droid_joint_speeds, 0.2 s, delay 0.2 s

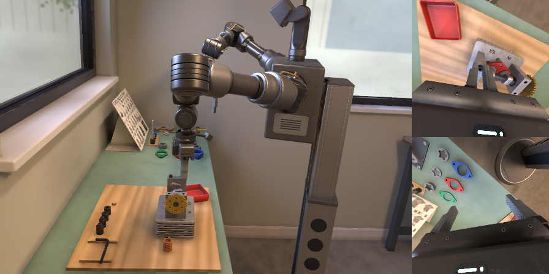R joints 120 32 -113 124 -71 17 -67, 446 -218 1146, 0 0 -100, -92 39 0, 110. L joints 109 50 -123 134 -68 -3 -167, 385 325 1031, 0 0 -100, -40 92 0, 12. Torso joints 848. Base. Camera 88 1431 1533, 19 -93 -30, -97 -22 6

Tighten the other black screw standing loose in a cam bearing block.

[0.00, 0.00, 0.00, 0.01, 0.00, -0.01, 0.00, 0.00, 0.01, -0.02, -0.03, 0.00, 0.02, -0.01, 2.22, 0.76, 0.003, 0.000, 0.000, 0.00]
